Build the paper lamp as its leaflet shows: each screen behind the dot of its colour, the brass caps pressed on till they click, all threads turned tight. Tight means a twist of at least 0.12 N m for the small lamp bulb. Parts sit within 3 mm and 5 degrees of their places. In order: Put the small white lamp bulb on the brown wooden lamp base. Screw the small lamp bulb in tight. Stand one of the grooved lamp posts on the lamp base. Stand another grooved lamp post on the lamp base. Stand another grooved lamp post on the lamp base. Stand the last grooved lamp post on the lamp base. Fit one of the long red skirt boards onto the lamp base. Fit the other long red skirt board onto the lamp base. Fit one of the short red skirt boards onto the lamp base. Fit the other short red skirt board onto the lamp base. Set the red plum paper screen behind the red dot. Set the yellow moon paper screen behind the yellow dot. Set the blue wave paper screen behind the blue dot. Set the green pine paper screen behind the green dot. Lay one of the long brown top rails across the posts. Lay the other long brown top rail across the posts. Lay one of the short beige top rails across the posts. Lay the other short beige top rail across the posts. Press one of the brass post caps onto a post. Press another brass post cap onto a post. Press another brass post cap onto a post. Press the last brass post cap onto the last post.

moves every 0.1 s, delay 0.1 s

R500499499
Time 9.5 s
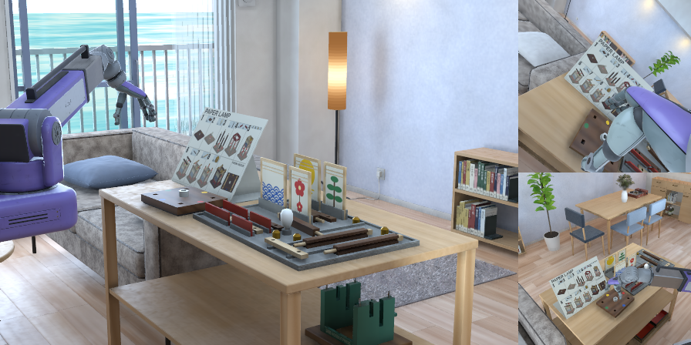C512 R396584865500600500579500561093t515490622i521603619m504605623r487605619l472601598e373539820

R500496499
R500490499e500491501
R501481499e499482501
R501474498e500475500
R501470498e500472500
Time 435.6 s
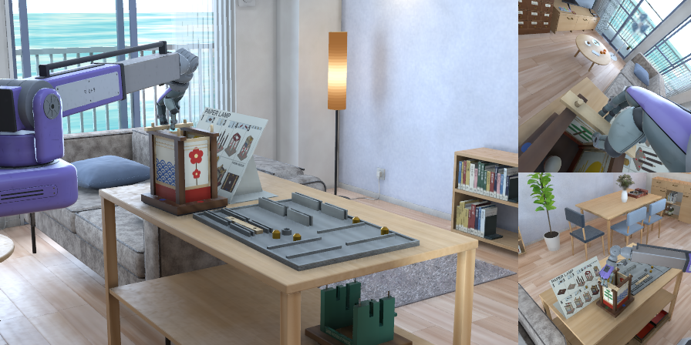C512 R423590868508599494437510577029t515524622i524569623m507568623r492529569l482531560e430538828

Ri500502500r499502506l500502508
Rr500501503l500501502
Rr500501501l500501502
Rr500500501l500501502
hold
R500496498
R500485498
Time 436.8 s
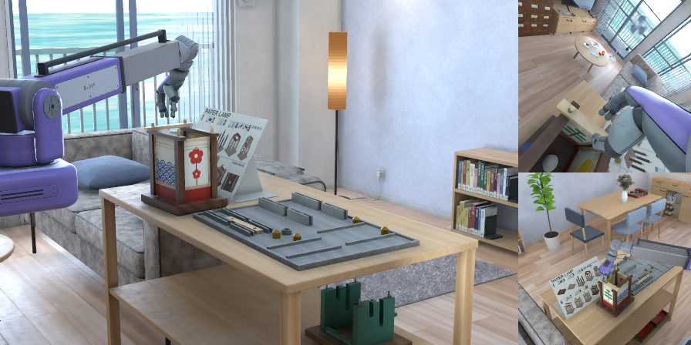C512 R424578868508599495437510577033t515523622i524572623m507571623r491531578l482533570e430528828

hold
hold
R500498499t504502500i500504501m500501500
Rt528515498i501518500m500512502r499503504l500500502
Rt547535487i502548488m499540499r496523530l496508517
Rt546553471i503559473m498564485r491570537l487535532
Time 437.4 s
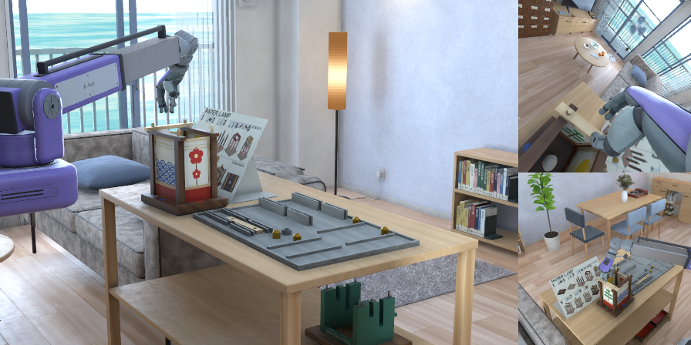C512 R423576868508599494437510577034t523526622i524578623m507574623r491532579l482533570e430526828

Rt521561458i501543475m498560476r493593517l482568522
Rt494551461m498538476r495584485l483574497
Rt484529478i500505494
Rt490509494i499498502m500504496r500517486
Rt496494506i494479517m499485512r500498503l499504496
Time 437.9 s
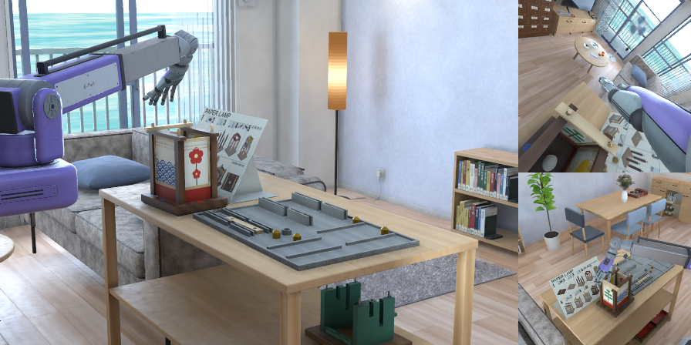C512 R423576868508599494437510577025t561601575i526636597m504647600r482635599l462611590e430526828

Rt495479512i490448526m499438524r502460522l501484511
Rt485466512i493427519m500406504r505415511l508449515
Rt473457502i498437505m502412478r508407483l515427496
Rt472463497i501464497r507435462l516437477
Rt481476494l515467471
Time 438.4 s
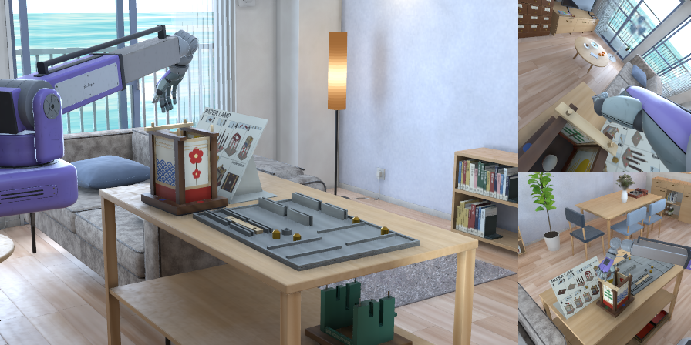C512 R423576868508599494437510577000t542571587i517565623m504557612r487559611l465566601e430526828

Rt491490496i500496499m501494492l507491486
Rt497497497i500497499m501496493r501498494l502497493
R506501492t497497498i500501500m501497494l501499496
R516503480501499500500t499498499i500501500m500499496r500499498
R526506468502499500500t499498499i500499500
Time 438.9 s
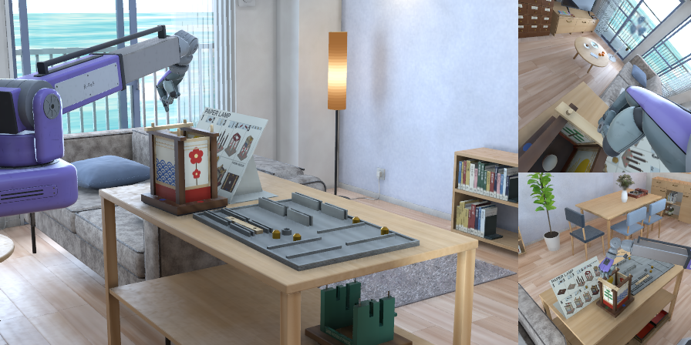C512 R424576867508599494437510577000t523547581i518551619m506537589r492532578l480532573e430526828

R532507461503499500500t499499500i500499500
R535509457503500500500i500498500
R537509456503500499500t499500500
R539510455503500499500
R539510454
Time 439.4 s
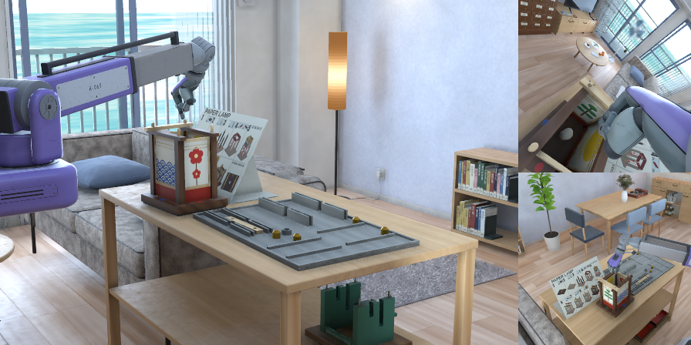C512 R439580850509600499436506577000t522545580i518550619m506537588r491531578l480532571e443531809

R537513454501499500500
R535517455501499499500
R533522456501499499500
R531526457500499500500
R529529457499498501500
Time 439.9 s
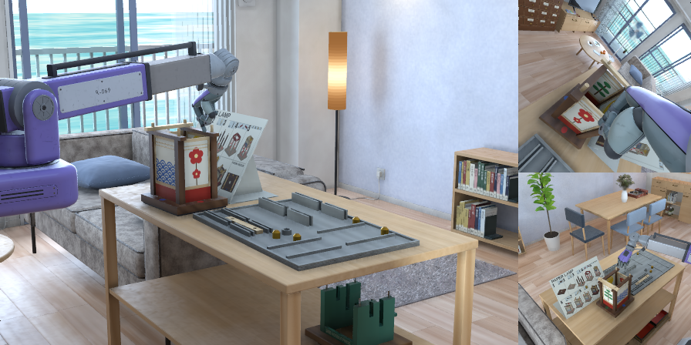C512 R458588828509600503435504576000t522545580i518550619m506537588r491531578l480532571e458538788

R527532457499498501500
R526533457498497501500
R526533457498497501500
R525533457498497501500
R525533456499497502500
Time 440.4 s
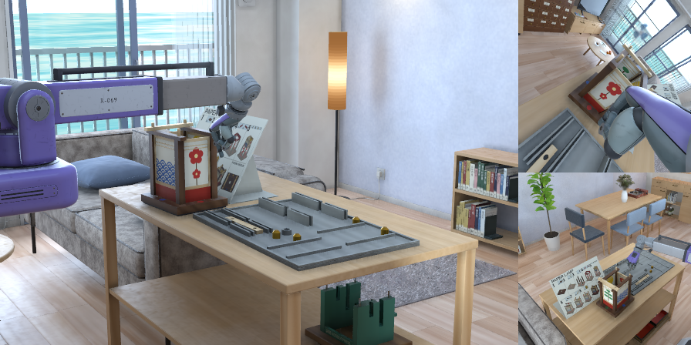C512 R471604808507600502432503574000t522545580i518550619m506537588r491531578l480532571e471552772

R525533457499497502500
R525533457499497502500
R525533458499498502500
R524533458499498502500
R523533460499497502500
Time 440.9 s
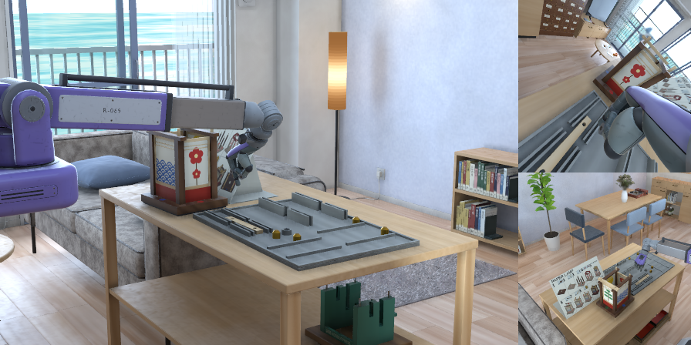C512 R484621787503600501429502570000t522545580i518550619m506537588r491531578l480532571e484567756

R521532463499497502500
R517531470499498501500
R512529478499499501500
R507522487
R504512493
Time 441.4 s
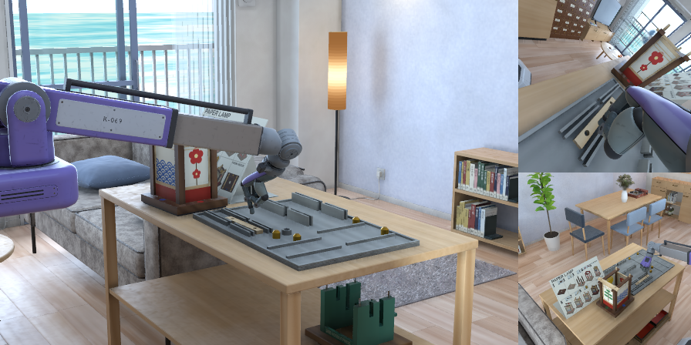C512 R493637772500600500426500568000t522545580i518550619m506537588r491531578l480532571e494582744

hold
hold
hold
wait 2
R499499500
hold
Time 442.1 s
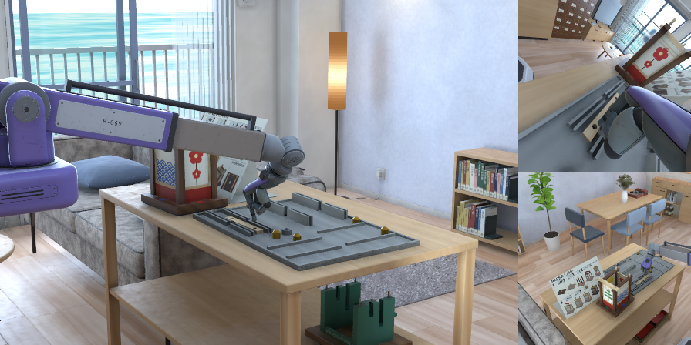C512 R494641770500600500426500568000t522545580i518550619m506537588r491531578l480532571e496584743

R499499500
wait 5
R500500499
R500502499
R500504499
R499505500
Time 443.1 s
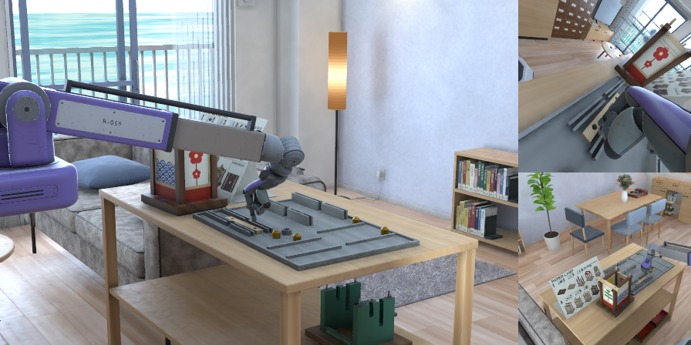C512 R494641770500600500426500568000t522545580i518550619m506537588r491531578l480532571e495585743

R499506500
R499506499
R500506499
R500504499
R500503499
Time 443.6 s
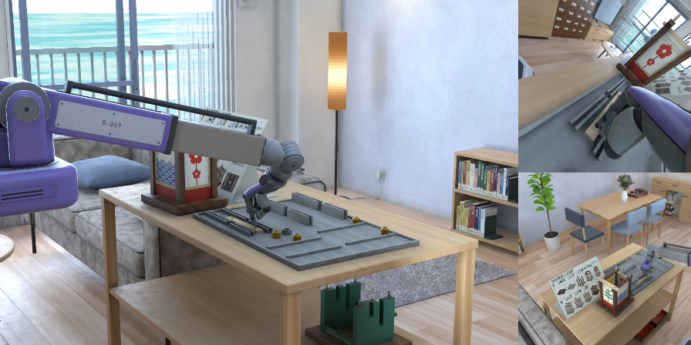C512 R494644770500600500426500568000t522545580i518550619m506537588r491531578l480532571e496588743

R499502499
R499502499
R499501499
R500501499
R500501499
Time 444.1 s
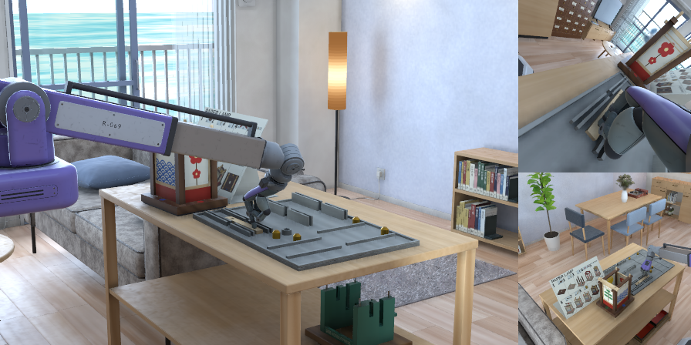C512 R494646770500600500426500568000t522545580i518550619m506537588r491531578l480532571e496589743

hold
hold
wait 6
R501499495
R503498490
R504498486
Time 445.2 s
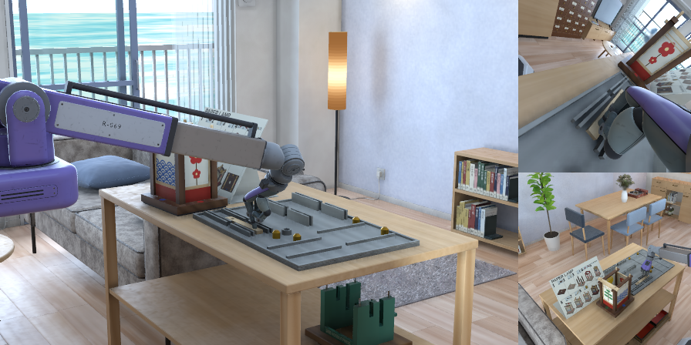C512 R494646769500600500426500568000t522545580i518550619m506537588r491531578l480532571e496589743

R505499485
R505499484
R506499484
R505499484
R505499484
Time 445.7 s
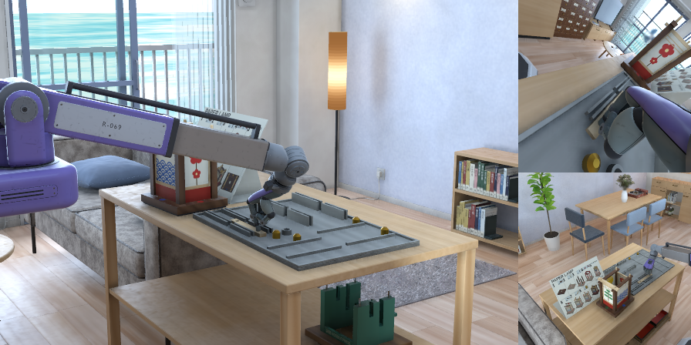C512 R497646762500600500426500568000t522545580i518550619m506537588r491531578l480532571e498589737

R505499484
R506499484
R506500484
R506500484
R505499484
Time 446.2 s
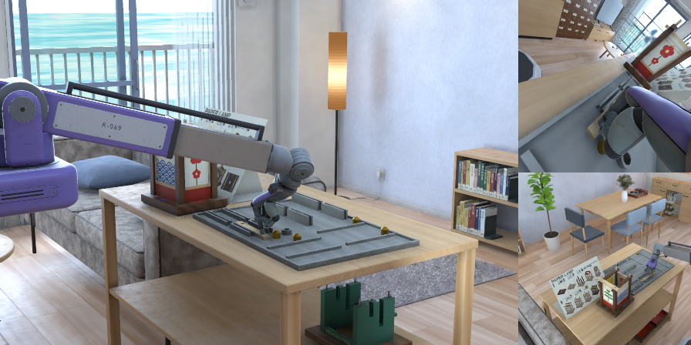C512 R500646755500600500426500568000t522545580i518550619m506537588r491531578l480532571e500589730

R505499484
R505499484
R505499484
R505498485i500499500
R504497487
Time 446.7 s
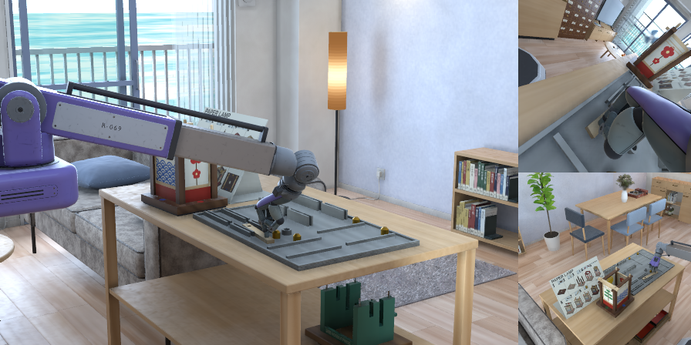C512 R503646747500600500426500568000t522545580i518550619m506537588r491531578l480532571e503589724

R503493491
R501488495
R500483498
R499481499
R499486499
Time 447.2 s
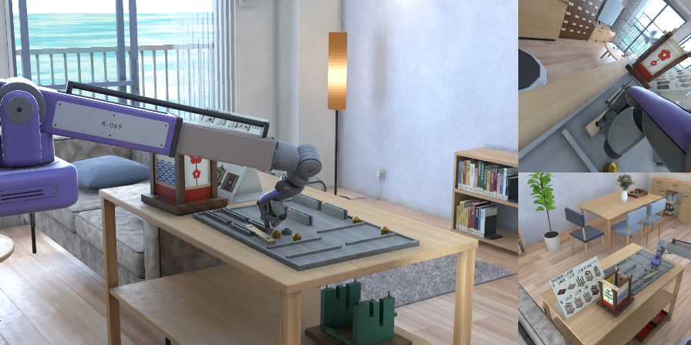C512 R504641744500600500426500568000t522545580i518550619m506537588r491531578l480532571e504586720

R500493500
hold
hold
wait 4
R499494499
R499490499
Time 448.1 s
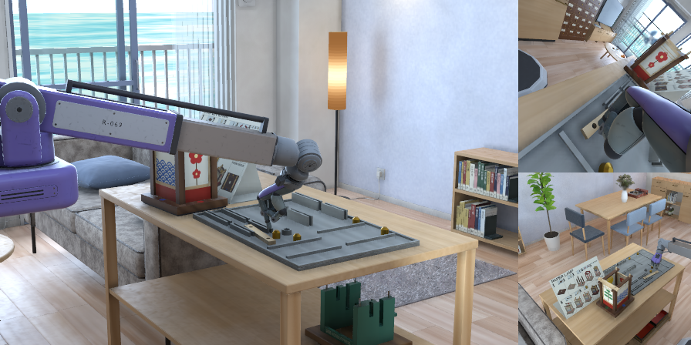C512 R504639744500600500426500568000t522545580i518550619m506537588r491531578l480532571e504583721

hold
R500496499
hold
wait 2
Rt499500502i500503501
Rt498497516i499515504m499504510
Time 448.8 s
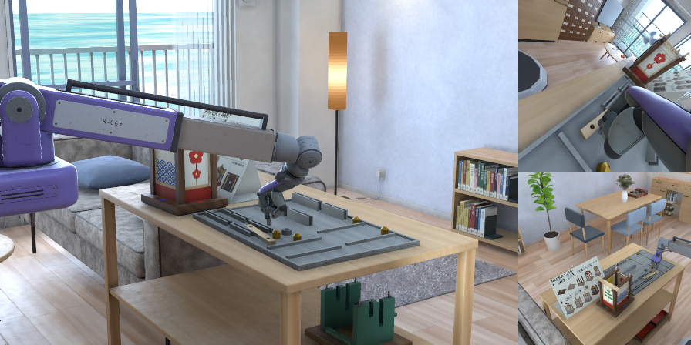C512 R504636744500600500426500568000t522545580i518550619m506537588r491531578l480532571e504581720

Rt496479535i500533504m499522526
Rt495458538i502540501m499552534l501500500
Rt495449525i506538496m501559524l502500500
Ri506522496m501545509
Rt499482501i504511497m501522500
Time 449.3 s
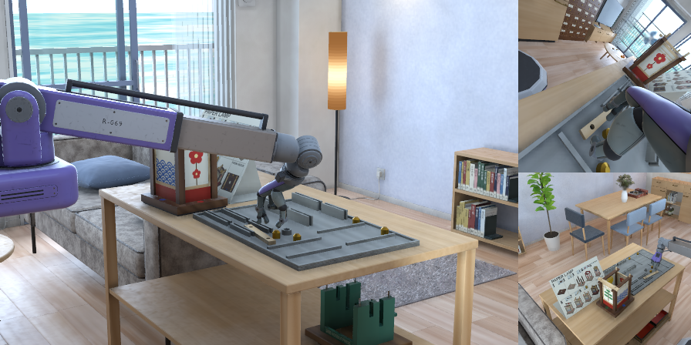C512 R504636744500600500426500568063t516509621i519592622m505582623r491531578l481532571e504581720

Rt500494500i502504499m501509500
Rt500498500m501504500
R499499500500502500500t500504500i500498501m500495500
R498499501500508500500t500508500i500494502m500490500
R498498503500513500500t500511500i500491503m500489500
